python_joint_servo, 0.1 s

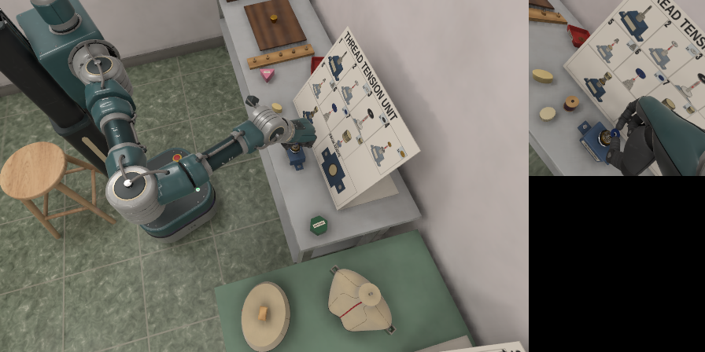R joints 85 105 -89 108 86 -49 7, 417 -491 878, 0 1 -100, 100 -3 0, 5, tips 18 32 106, 18 60 108, 6 45 62, -10 42 56, -22 42 51. Torso joints 592. Base. Camera 82 -878 1690, 22 39 -89, 82 -57 -5
arm.servo_j([1.481, 1.832, -1.556, 1.893, 1.499, -0.851, 0.121])
arm.gripper.move(0.005)
arm.move_thumb(0.018, 0.032, 0.106)
arm.move_index(0.018, 0.060, 0.108)
arm.move_middle(0.006, 0.045, 0.062)
arm.move_ring(-0.010, 0.042, 0.056)
arm.move_little(-0.022, 0.042, 0.051)
torso.move(0.592)
base.move(0.000, 0.000, 0.000)

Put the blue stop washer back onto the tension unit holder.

arm.servo_j([1.495, 1.831, -1.590, 1.891, 1.488, -0.832, 0.122])
arm.gripper.move(0.000)
arm.move_thumb(0.018, 0.038, 0.103)
arm.move_index(0.019, 0.053, 0.104)
arm.move_middle(0.006, 0.044, 0.063)
arm.move_ring(-0.011, 0.042, 0.057)
